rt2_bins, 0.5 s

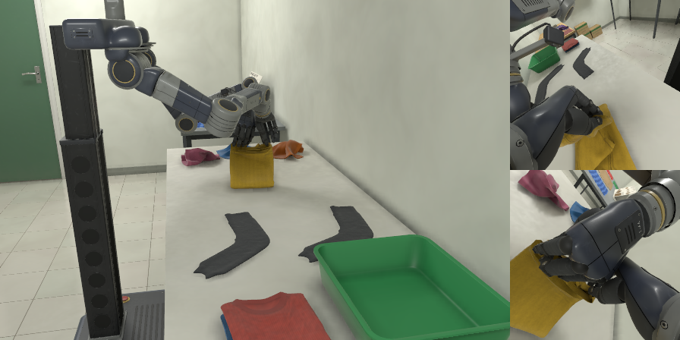R 541 72 957, 24 -3 -97, 12 99 0, 0, tips 15 43 124, 22 55 127, 5 53 126, -13 46 122, -28 49 109. L 427 86 957, -25 3 -97, 12 99 0, 0, tips 16 -42 124, 23 -54 127, 5 -50 125, -13 -47 122, -28 -49 109. Base. Camera 212 -1543 1377, 16 94 -31, 98 -18 -1

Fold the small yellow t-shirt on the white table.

0 135 173 82 126 114 127 255 128 128 128 128 128 128 128 128 128 128 128 128 128 128 128 134 173 81 130 140 127 255 128 128 128 128 128 128 128 128 128 128 128 128 128 128 128 128 128 128
